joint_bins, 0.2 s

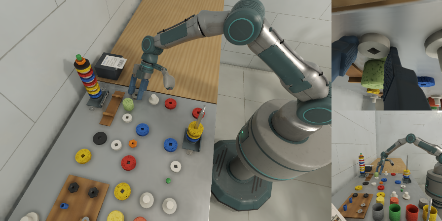R joints -1 54 73 43 58 -102, 714 152 19, 3 58 -81, -98 19 10, 40. Torso joints 89. Camera 384 591 714, 21 -51 -83, -90 -44 4

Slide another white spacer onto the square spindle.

128 127 128 128 129 129 74 128
